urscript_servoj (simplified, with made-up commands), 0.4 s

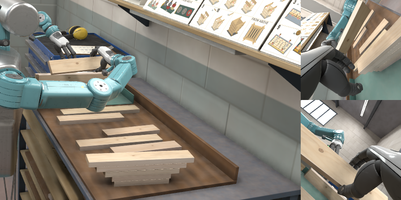R joints 93 -4 -65 51 145 -55 -73, 524 208 213, -19 76 -62, -15 60 79, 51, tips 15 13 124, 21 79 125, 4 80 125. L joints 72 98 -39 118 130 -59 -60, 441 338 189, 41 -8 -91, -26 94 -20, 40, tips 15 -19 124, 21 -74 125, 4 -74 125. Torso joints 203. Base. Camera -123 -1660 696, 42 85 -31, 90 -42 10
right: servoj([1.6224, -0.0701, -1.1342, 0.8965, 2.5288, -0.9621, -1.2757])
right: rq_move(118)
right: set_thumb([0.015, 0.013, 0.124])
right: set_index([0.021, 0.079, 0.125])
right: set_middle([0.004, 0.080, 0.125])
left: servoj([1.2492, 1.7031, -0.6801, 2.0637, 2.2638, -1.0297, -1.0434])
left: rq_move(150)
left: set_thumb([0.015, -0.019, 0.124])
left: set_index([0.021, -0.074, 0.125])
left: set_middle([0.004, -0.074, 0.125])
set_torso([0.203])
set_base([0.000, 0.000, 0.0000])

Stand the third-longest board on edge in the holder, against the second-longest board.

right: servoj([1.6231, -0.0695, -1.1345, 0.8974, 2.5293, -0.9616, -1.2737])
right: rq_move(157)
right: set_thumb([0.018, 0.053, 0.112])
right: set_index([0.020, 0.053, 0.119])
right: set_middle([0.004, 0.064, 0.121])
left: servoj([1.2766, 1.5918, -0.6615, 2.0806, 2.4053, -0.8407, -0.9717])
left: rq_move(149)
left: set_index([0.021, -0.075, 0.125])
left: set_middle([0.004, -0.075, 0.125])
